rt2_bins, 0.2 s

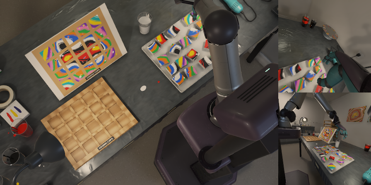R 527 -183 215, -1 1 -100, 72 -69 -1, 57, tips 15 11 124, 24 82 125, 6 83 125, -10 40 66, -21 39 60. Base. Camera -64 463 1448, 29 -17 -94, -51 -86 0

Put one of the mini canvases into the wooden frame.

0 131 104 103 129 127 102 102 128 128 128 128 128 128 128 128 128 128 128 128 128 128 128 128 128 128
